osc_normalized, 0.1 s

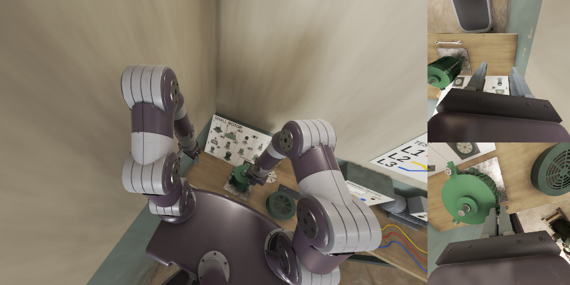R 325 -64 194, 1 0 -100, -21 -98 0, 9. L 284 264 298, 0 0 -100, 28 96 0, 50. Base. Camera 8 29 949, 52 21 -83, 38 -92 0

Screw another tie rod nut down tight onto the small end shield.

[0.001, -0.004, 0.000, -0.001, -0.001, -0.338, 0.86, 0.000, 0.000, 0.000, 0.000, 0.000, 0.000, -0.07, 0.000, 0.000, 0.000]
